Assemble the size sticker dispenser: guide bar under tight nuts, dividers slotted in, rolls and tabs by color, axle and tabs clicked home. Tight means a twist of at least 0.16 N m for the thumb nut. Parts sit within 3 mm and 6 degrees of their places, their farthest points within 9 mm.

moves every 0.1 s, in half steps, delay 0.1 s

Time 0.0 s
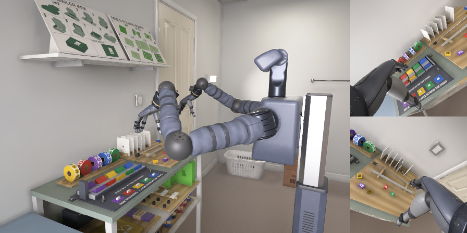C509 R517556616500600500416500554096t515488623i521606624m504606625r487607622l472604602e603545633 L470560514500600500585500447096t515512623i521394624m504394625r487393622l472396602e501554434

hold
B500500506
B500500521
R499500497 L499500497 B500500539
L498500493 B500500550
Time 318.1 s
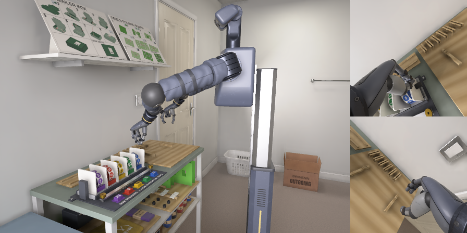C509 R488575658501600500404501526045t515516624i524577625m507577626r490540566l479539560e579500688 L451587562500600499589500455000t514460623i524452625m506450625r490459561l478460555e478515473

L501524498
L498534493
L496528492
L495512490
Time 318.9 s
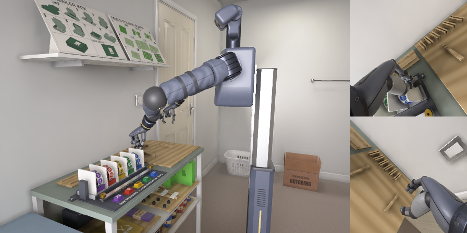C509 R488575658501600500404501526045t515516624i524577625m507577626r490540566l479539560e579500688 L450594560500600500589500454000t514460623i524452625m506450625r490459561l478460555e480519472

hold
L499500497
hold
L500496500
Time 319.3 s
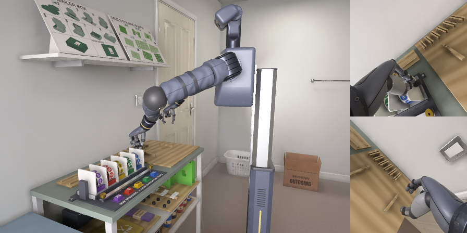C509 R488575658501600500404501526045t515516624i524577625m507577626r490540566l479539560e579500688 L449594560500600500589500454000t514460623i524452625m506450625r490459561l478460555e480519472

L503492503
L504486506
L504478508e492484506
L503474509i501497500
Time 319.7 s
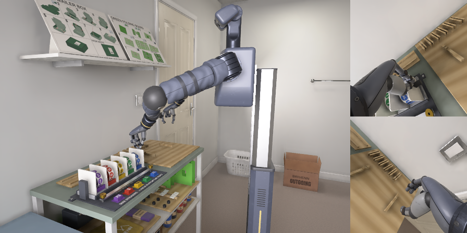C509 R488575658500600500404501526045t515516624i524577625m507577626r490540566l479539560e579500688 L450592560500600500589500454000t514460623i524452625m506450625r490459561l478460555e480518472

L503482505
hold
hold
L500500500t500498499
L497498495
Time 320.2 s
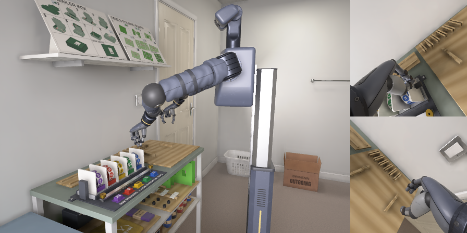C509 R488575658500600500404501526045t515516624i524577625m507577626r490540566l479539560e579500688 L450588561500600500589500454000t514460623i524452625m506450625r490459561l478460555e479516472

L482494465
L464490431
L457492414
L456498411e520472439
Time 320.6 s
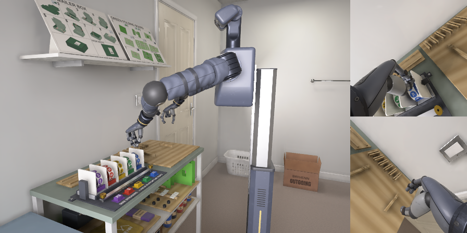C509 R488575658500600500404501526045t515516624i524577625m507577626r490540566l479539560e579500688 L445587552500600500589500454000t514460623i524452625m506450625r490459561l478460555e480514466

L456500411e520470446
L460502419
L474510451
L492520485t500497500
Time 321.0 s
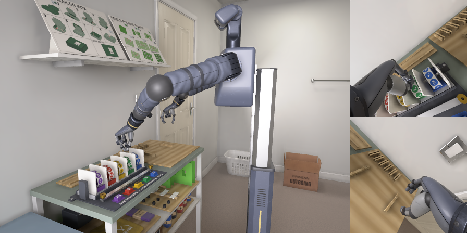C509 R488575657500600500404501526045t515516624i524577625m507577626r490540566l479539560e579500688 L436587534500600500589500454000t514460623i524452625m506450625r490459561l478460555e485508454

L501528503
L503530505t500497499
L506522508
L505508510
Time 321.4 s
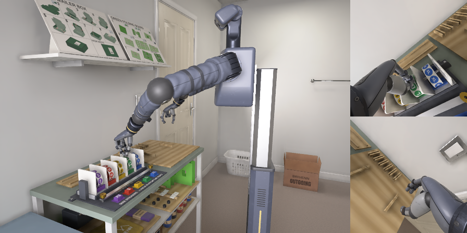C509 R488575658501600500404501526045t515516624i524577625m507577626r490540566l479539560e579500688 L437593534500600500589500454000t514459623i524452625m506450625r490459561l478460555e486511454

L505500510
L504500508
L503500505
L501500503
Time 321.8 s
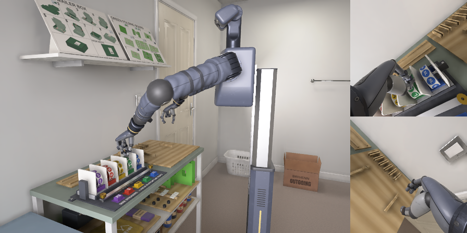C509 R488575658500600500404501526045t515516624i524577625m507577626r490540566l479539560e579500688 L437593536500600500589500454000t514460623i524452625m506450625r490459561l478460555e485512455

L501500503
L501500503
L502498501
L501496498
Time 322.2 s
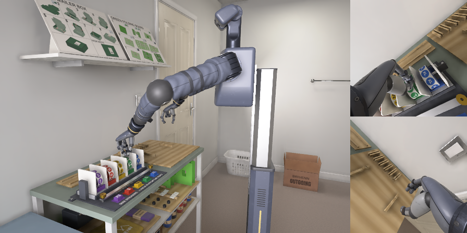C509 R488575658501600500404501526045t515516624i524577625m507577626r490540566l479539560e579500688 L438593537500600500589500454000t514460623i524452625m506450625r490459561l478460555e485512456

L497492495
L497486495
L496478492
L496474492
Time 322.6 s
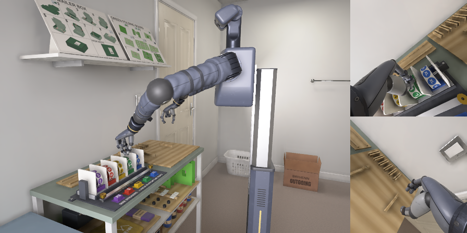C509 R488575658501600500404501526045t515516624i524577625m507577626r490540566l479539560e579500688 L437591536500600500589500454000t514460623i524452625m506450625r490459561l478460555e485511455

L497482495
hold
hold
L500500500
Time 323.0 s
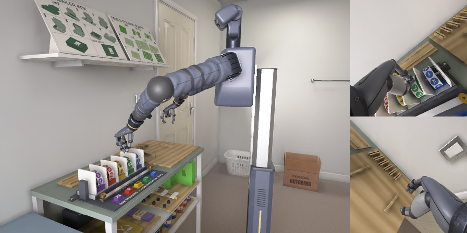C509 R488575658500600500404501526045t515516624i524577625m507577626r490540566l479539560e579500688 L437588535500600500589500454000t514460623i524452625m506450625r490459561l478460555e486509453

hold
hold
Li500498500
hold
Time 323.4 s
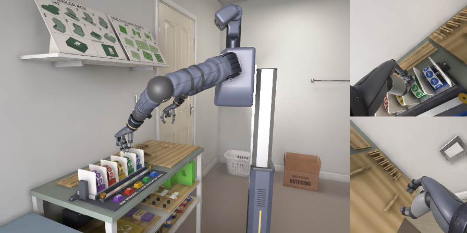C509 R488575658501600500404501526045t515516624i524577625m507577626r490540566l479539560e579500688 L437588535500600500589500454000t514460623i524452625m506450625r490459561l478460555e486509453

L490496480
L475490449i501498500e511476474
L463490427
L459496421
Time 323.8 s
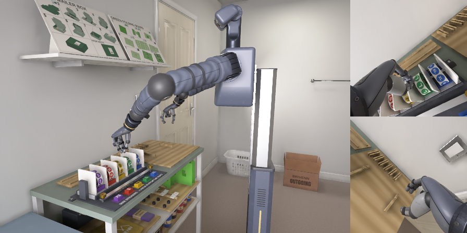C509 R488575658500600500404501526045t515516624i524577625m507577626r490540566l479539560e579500688 L433587528500600500589500454000t514460623i523453625m506450625r490459561l478460555e487507451

L471506442
L487516475
L499526497
L502530507
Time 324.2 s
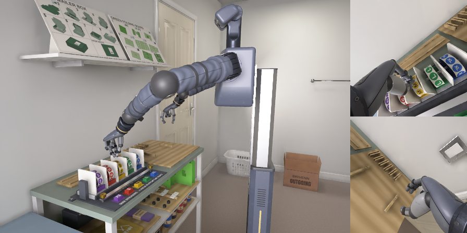C509 R488575657500600500404501526045t515516624i524577625m507577626r490540566l479539560e579500688 L428589518500600500589500454000t514460623i524453625m506450625r490459561l478460555e490505446

L504524508
L505514510
L505504510
L506500508
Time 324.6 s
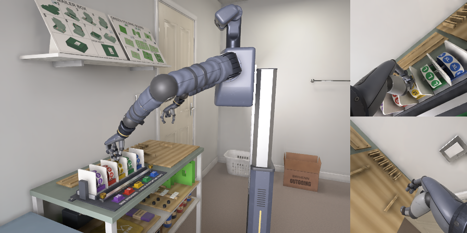C509 R488575658501600500404501526045t515516624i524577625m507577626r490540566l479539560e579500688 L429593520500600500589500454000t514460623i524453625m506450625r490459561l478460555e489508448

L504500506
L503500505
hold
L501498503
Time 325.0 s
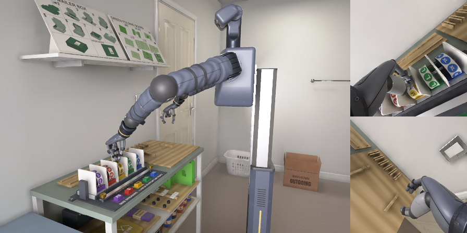C509 R488575658500600500404501526045t515516624i524577625m507577626r490540566l479539560e579500688 L430594521500600500589500454000t514460623i524453625m506450625r490459561l478460555e489508448

hold
L500498500
L499494497
L497490495
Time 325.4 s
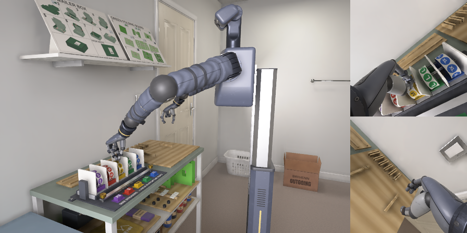C509 R488575658500600500404501526045t515516624i524577625m507577626r490540566l479539560e579500688 L430593521500600500589500454000t514460623i524453625m506450625r490459561l478460555e489508449

L496482492
L497474491
L498476493
hold
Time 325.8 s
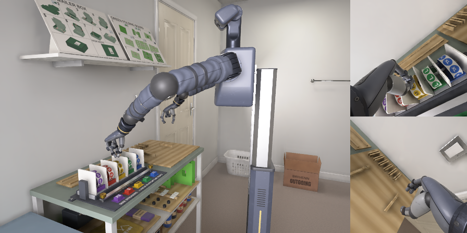C509 R488575658501600500404501526045t515516624i524577625m507577626r490540566l479539560e579500688 L429590520500600500589500454000t514460623i524453625m506450625r490459561l478460555e490506447

hold
hold
hold
hold
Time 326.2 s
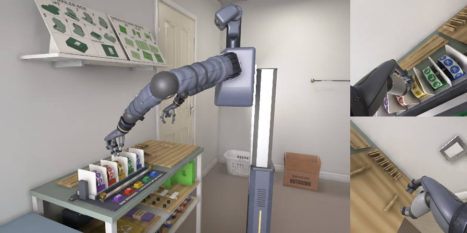C509 R488575658501600500404501526045t515516624i524577625m507577626r490540566l479539560e579500688 L429588520500600500589500454000t514460623i524453625m506450625r490459561l478460555e490505446

L501500498
L496498492e498490499
L482494465
L467490436
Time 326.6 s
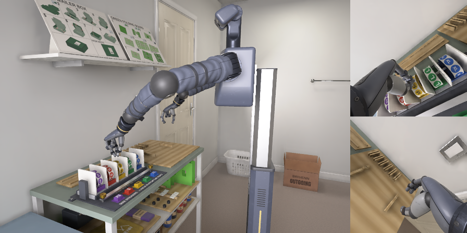C509 R488575658500600500404501526045t515516624i524577625m507577626r490540566l479539560e579500688 L428588518500600500589500454000t514460623i524453625m506450625r490459561l478460555e490505446

L461494421
L463498428
L479510457
L493520489
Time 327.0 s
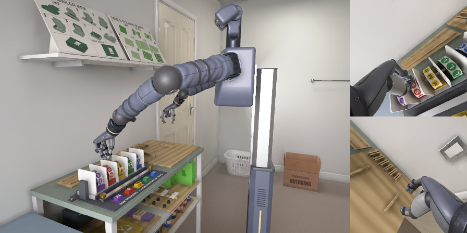C509 R488575657500600500404501526045t515516624i524577625m507577626r490540566l479539560e579500688 L421587503500600500589500454000t514460623i524453625m506450625r490459561l478460555e492501442

L503530505
L504530508
L506518508
L506508508
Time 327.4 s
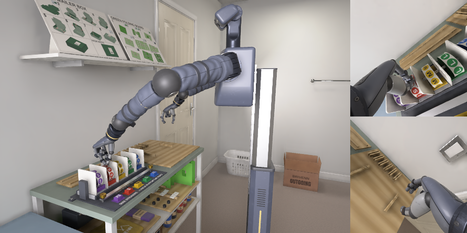C509 R488575658501600500404501526045t515516624i524577625m507577626r490540566l479539560e579500688 L421593504500600500589500454000t514460623i524453625m506450625r490459561l478460555e492504444

L504502508
L504500508
L504500508
L503500505
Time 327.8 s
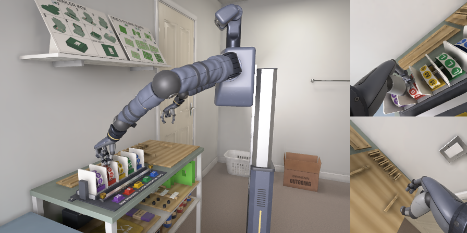C509 R488575657500600500404501526045t515516624i524577625m507577626r490540566l479539560e579500688 L422593505500600500589500454000t514460623i524453625m506450625r490459561l478460555e491505444

L501500503
hold
L502498501
L500496500
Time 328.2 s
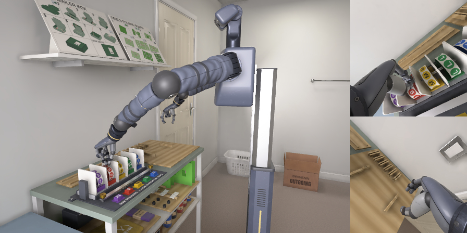C509 R488575658501600500404501526045t515516624i524577625m507577626r490540566l479539560e579500688 L422594506500600500589500454000t514460623i524453625m506450625r490459561l478460555e491505444

L499492497
L498486493
L497476491e500480494
L495472490
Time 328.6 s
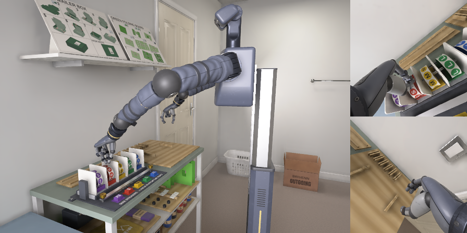C509 R488575658501600500404501526045t515516624i524577625m507577626r490540566l479539560e579500688 L422591505500600500589500454000t514460623i524453625m506450625r490459561l478460555e492504444

hold
L501496498
hold
hold
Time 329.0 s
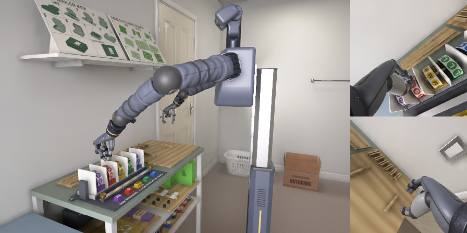C509 R488575658500600500404501526045t515516624i524577625m507577626r490540566l479539560e579500688 L421588504500600500589500454000t514460623i524453625m506450625r490459561l478460555e492501443

hold
L483494469
L467490436
L459492421
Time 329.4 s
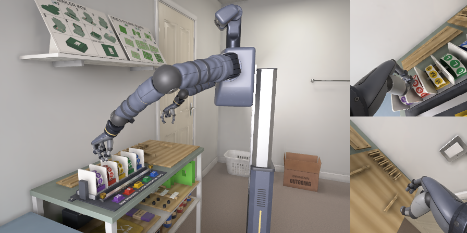C509 R488575658500600500404501526045t515516624i524577625m507577626r490540566l479539560e579500688 L419587500500600500589500454000t514460623i524453625m506450625r490459561l478460555e492500442

L463500427
L477510454
L492520485
L501526503
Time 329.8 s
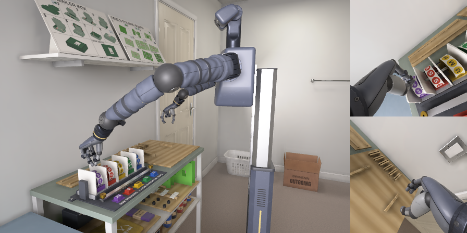C509 R488575657500600500404501526045t515516624i524577625m507577626r490540566l479539560e579500688 L413589488500600500589500454000t514460623i524453625m506450625r490459561l478460555e493499441

L503528505
L506522508
L505510510t501497499
L505502510
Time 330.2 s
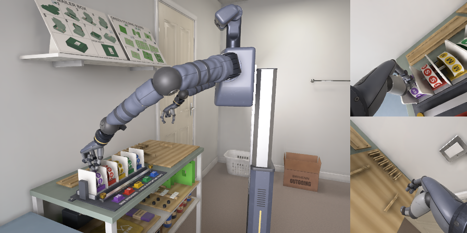C509 R488575658501600500404501526045t515516624i524577625m507577626r490540566l479539560e579500688 L413593489500600500589500454000t514460623i524453625m506450625r490459561l478460555e492502443

L504500508
L504498506
L503500505
L501500503
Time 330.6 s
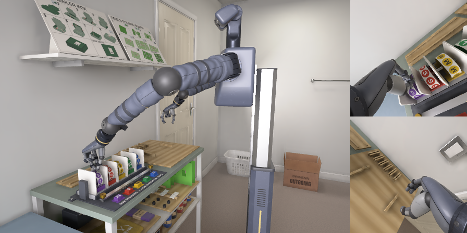C509 R488575658501600500404501526045t515516624i524577625m507577626r490540566l479539560e579500688 L414593491500600500589500454000t514460623i524452625m506450625r490459561l478460555e492502443

hold
L500498500
L501496498
L499492496
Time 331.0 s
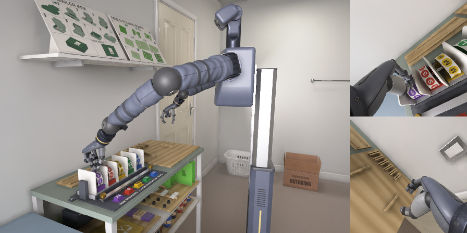C509 R488575658501600500404501526045t515516624i524577625m507577626r490540566l479539560e579500688 L414593491500600500589500454000t514460623i524452625m506450625r490459561l478460555e492502443

L497488495e501488496
L496480494e499484497
L496474492
L497482495
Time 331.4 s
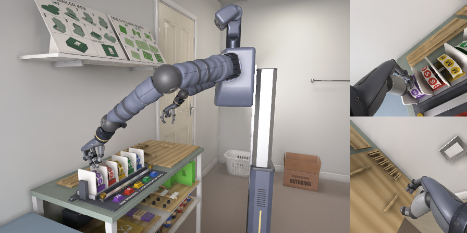C509 R488575658500600500404501526045t515516624i524577625m507577626r490540566l479539560e579500688 L414590490500600500589500454000t514460623i524452625m506450625r490459561l478460555e492500442

L499492497
hold
L500498500
hold
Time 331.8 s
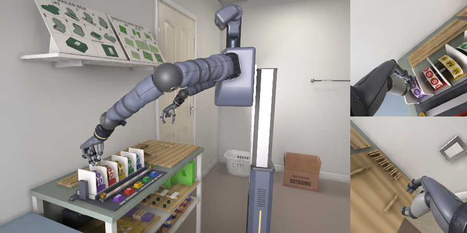C509 R488575658501600500404501526045t515516624i524577625m507577626r490540566l479539560e579500688 L413588489500600500589500454000t514460623i524452625m506450625r490459561l478460555e493499441

hold
hold
L508494513
L515490530
L525488551
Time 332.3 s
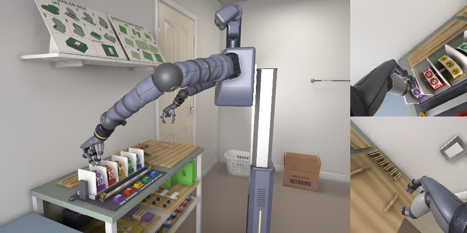C509 R488575657501600500404501526045t515516624i524577625m507577626r490540566l479539560e579500688 L414588490500600500589500454000t514460623i524452625m506450625r490459561l478460555e493499441

L532490561
L527500551501498498500
L517510531
L508514513t500497500
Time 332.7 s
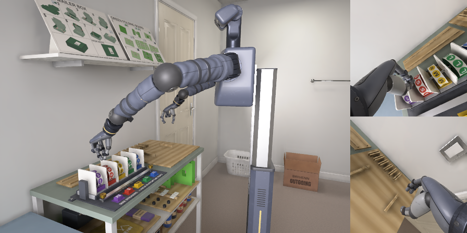C509 R488575658500600500404501526045t515516624i524577625m507577626r490540566l479539560e579500688 L420586501500600500589500455000t514460623i524452625m506450625r490459561l478460555e492499442

L503512505
L501524503
L503534505
L504526508t501497499
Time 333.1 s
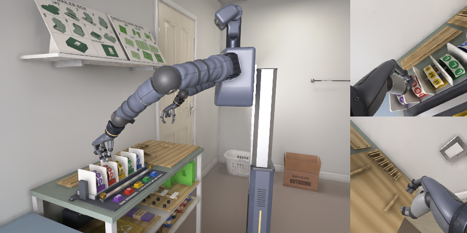C509 R488575657500600500404501526045t515516624i524577625m507577626r490540566l479539560e579500688 L421590503501600500589500455000t514459624i524452625m506450625r490459561l478460555e492501443

L505510510i500499500
L505500510
L506500506
L503500503
